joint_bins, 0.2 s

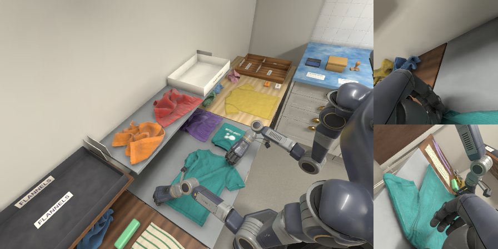R joints 15 0 -1 91 58 -87 -108, 412 -110 53, 34 28 -90, 1 95 30, 34, tips 15 23 124, 21 71 125, 4 71 125, -13 72 121, -28 74 109. L joints 15 28 -28 60 -27 -48 55, 647 269 30, 22 12 -97, -85 -47 -25, 0, tips 13 -46 122, 21 -52 125, 4 -55 124, -12 -50 122, -27 -51 109. Torso joints 661. Base. Camera 250 497 978, 43 -56 -71, -84 -54 -8

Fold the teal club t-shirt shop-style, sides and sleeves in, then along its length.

127 127 127 150 119 122 147 95 128 128 128 128 128 128 128 128 128 128 128 128 128 128 128 134 125 126 129 134 140 114 0 128 128 128 128 128 128 128 128 128 128 128 128 128 128 128 128 128 128 128
